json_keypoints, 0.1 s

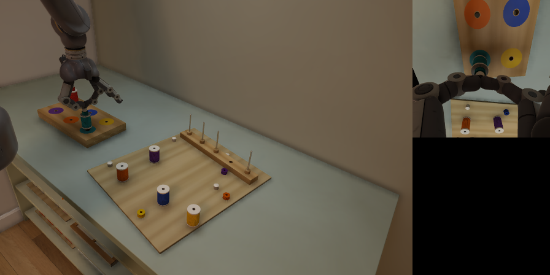R 546 245 122, 1 1 -100, 97 -23 1, 0, tips 0 -12 154, 30 117 163, 0 7 156, -30 115 165. Base. Camera -55 -521 606, 76 37 -53, 49 -87 8
{"arm": {"points": [544.5, 243.9, 242.3, 536.3, 246.8, 122.2, 555.8, 242.2, 122.4], "thumb": [0.0, -11.7, 153.5], "index": [30.3, 117.1, 163.3], "middle": [0.0, 7.1, 155.7], "ring": [-30.3, 114.8, 164.8]}, "base": [0.0, 0.0, 0.000]}

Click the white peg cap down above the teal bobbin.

{"arm": {"points": [543.2, 243.4, 226.8, 534.0, 245.8, 106.7, 553.4, 241.2, 106.8], "thumb": [0.0, -7.7, 154.9], "index": [30.3, 109.1, 169.3], "middle": [0.0, -1.0, 155.3], "ring": [-30.3, 106.8, 169.9]}, "base": [-0.1, 0.0, 0.000]}
